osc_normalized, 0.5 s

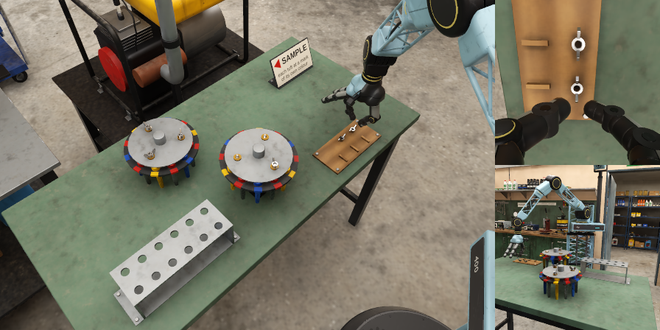R 465 -604 67, 1 0 -100, 88 -47 1, 14, tips 0 -20 176, 30 124 157, 0 18 178, -30 124 158. Base. Camera 499 382 1036, 21 -56 -80, -94 -35 0

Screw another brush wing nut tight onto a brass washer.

[-0.012, -0.019, -0.007, 0.010, 0.008, 0.031, 0.81, 0.000, 0.000, 0.000, 0.000, 0.000, 0.000, 0.000, 0.000, 0.000, 0.000, 0.000, 0.000, 0.000, 0.000, 0.000]
